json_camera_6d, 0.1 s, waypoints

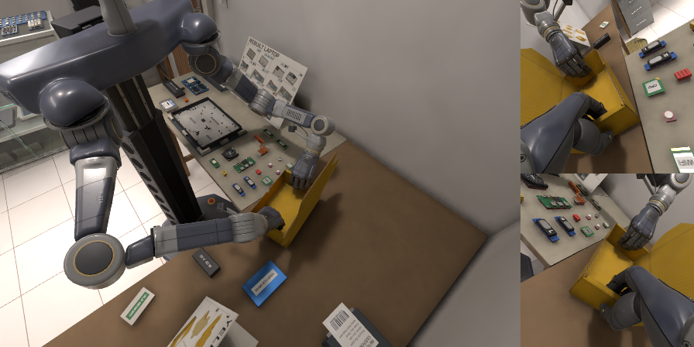R 17 184 828, 2 63 78, 59 -63 50, 8, tips 15 39 122, 20 61 124, 4 62 124, -12 62 122, -28 61 109. L 144 35 953, 2 63 78, 55 -66 52, 4, tips 11 -40 122, 22 -58 124, 4 -59 124, -13 -59 123, -27 -61 109. Base. Camera 805, -2 -62 -78
{"right": {"position": [0.017, 0.184, 0.828], "rotation": [-0.804, -0.451, 0.388, 0.594, -0.634, 0.495], "gripper": 0.008, "thumb": [0.015, 0.039, 0.122], "index": [0.020, 0.061, 0.124], "middle": [0.004, 0.062, 0.124], "ring": [-0.012, 0.062, 0.122], "little": [-0.028, 0.061, 0.109]}, "left": {"position": [0.144, 0.035, 0.953], "rotation": [-0.835, -0.421, 0.356, 0.551, -0.656, 0.516], "gripper": 0.004, "thumb": [0.011, -0.040, 0.122], "index": [0.022, -0.058, 0.124], "middle": [0.004, -0.059, 0.124], "ring": [-0.013, -0.059, 0.123], "little": [-0.027, -0.061, 0.109]}, "base": [0.000, 0.000, 0.000]}

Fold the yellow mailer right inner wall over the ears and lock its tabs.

{"right": {"position": [0.008, 0.181, 0.835], "rotation": [-0.785, -0.477, 0.396, 0.619, -0.621, 0.480], "gripper": 0.000, "thumb": [0.019, 0.059, 0.113], "index": [0.020, 0.048, 0.120], "middle": [0.004, 0.057, 0.123], "ring": [-0.012, 0.059, 0.121], "little": [-0.027, 0.062, 0.109]}, "left": {"position": [0.143, 0.036, 0.955], "rotation": [-0.831, -0.427, 0.357, 0.556, -0.653, 0.514], "gripper": 0.000, "thumb": [0.008, -0.063, 0.111], "index": [0.020, -0.046, 0.119], "middle": [0.004, -0.055, 0.123], "ring": [-0.012, -0.052, 0.120], "little": [-0.027, -0.062, 0.109]}, "base": [0.000, 0.000, -0.001]}
